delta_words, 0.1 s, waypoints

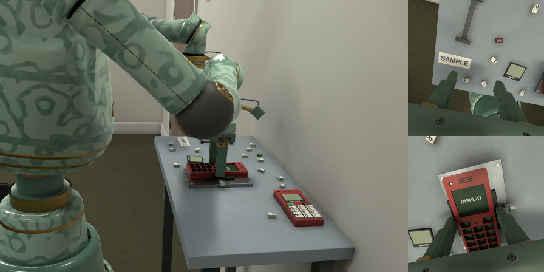R 53 384 961, 1 100 0, 19 0 -98, 63. L -18 315 1164, 0 100 -1, 20 -1 -98, 58. Base. Camera 1196, 2 31 95, 100 -6 0

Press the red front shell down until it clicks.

R up 2 tipleft 1 close 2 L right 0 tipaway 1 B500500500
